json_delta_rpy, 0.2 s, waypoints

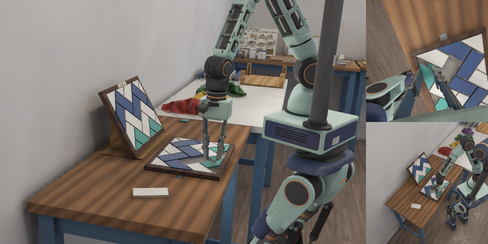R 170 337 68, 0 0 -100, 91 42 0, 30. Base. Camera -638 1361 554, 65 -70 -29, -72 -69 4

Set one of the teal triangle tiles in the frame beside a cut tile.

{"arm": {"position": {"x": -15.4, "y": 9.6, "z": -6.2}, "rotation": {"roll": 0.2, "pitch": 0.4, "yaw": 3.4}, "grip": 0.18}, "base": {"forward": -0.1, "left": 0.2, "turn_left": 0.0}}
